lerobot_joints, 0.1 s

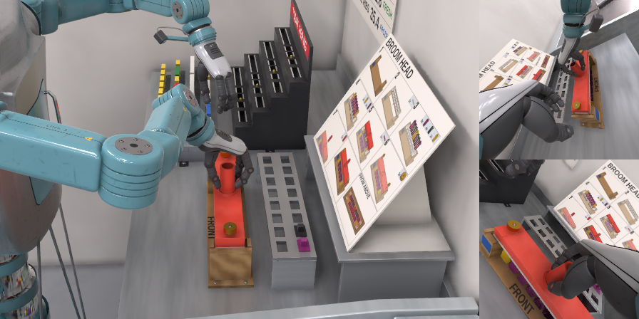R joints 88 21 -94 104 44 -74 77, 508 -13 130, 0 0 -100, 98 22 0, 22, tips 13 27 124, 24 62 125, 5 66 126. L joints 88 58 -77 111 86 -60 1, 487 186 213, 0 0 -100, -62 79 0, 40, tips 15 -19 124, 24 -74 125, 6 -74 125. Torso joints 321. Base. Camera 461 -1185 899, 5 85 -52, 100 -5 2
{"right_j1.pos": 88.0, "right_j2.pos": 21.3, "right_j3.pos": -94.2, "right_j4.pos": 104.0, "right_j5.pos": 44.2, "right_j6.pos": -74.2, "right_j7.pos": 77.4, "right_grip.pos": 23, "right_thumb_x.pos": 12.7, "right_thumb_y.pos": 27.2, "right_thumb_z.pos": 123.9, "right_index_x.pos": 24.3, "right_index_y.pos": 61.9, "right_index_z.pos": 125.3, "right_middle_x.pos": 5.4, "right_middle_y.pos": 66.1, "right_middle_z.pos": 125.8, "left_j1.pos": 87.7, "left_j2.pos": 57.8, "left_j3.pos": -77.2, "left_j4.pos": 111.5, "left_j5.pos": 86.4, "left_j6.pos": -59.5, "left_j7.pos": 1.4, "left_grip.pos": 42, "left_thumb_x.pos": 15.1, "left_thumb_y.pos": -19.0, "left_thumb_z.pos": 124.0, "left_index_x.pos": 23.5, "left_index_y.pos": -74.2, "left_index_z.pos": 125.0, "left_middle_x.pos": 6.3, "left_middle_y.pos": -73.8, "left_middle_z.pos": 124.7, "t1.pos": 320.8, "forward.pos": 0.0, "left.pos": 0.0, "turn_left.pos": 0.0}

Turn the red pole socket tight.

{"right_j1.pos": 88.2, "right_j2.pos": 22.2, "right_j3.pos": -94.1, "right_j4.pos": 104.4, "right_j5.pos": 44.7, "right_j6.pos": -72.7, "right_j7.pos": 75.4, "right_grip.pos": 23, "right_thumb_x.pos": 12.6, "right_thumb_y.pos": 26.2, "right_thumb_z.pos": 123.9, "right_index_x.pos": 24.3, "right_index_y.pos": 62.8, "right_index_z.pos": 125.1, "right_middle_x.pos": 5.4, "right_middle_y.pos": 67.0, "right_middle_z.pos": 125.8, "left_j1.pos": 87.7, "left_j2.pos": 57.8, "left_j3.pos": -77.2, "left_j4.pos": 111.5, "left_j5.pos": 86.4, "left_j6.pos": -59.6, "left_j7.pos": 1.5, "left_grip.pos": 42, "left_thumb_x.pos": 15.0, "left_thumb_y.pos": -19.2, "left_thumb_z.pos": 124.0, "left_index_x.pos": 23.5, "left_index_y.pos": -73.4, "left_index_z.pos": 125.0, "left_middle_x.pos": 6.3, "left_middle_y.pos": -73.9, "left_middle_z.pos": 124.7, "t1.pos": 320.8, "forward.pos": 0.0, "left.pos": 0.1, "turn_left.pos": 0.0}
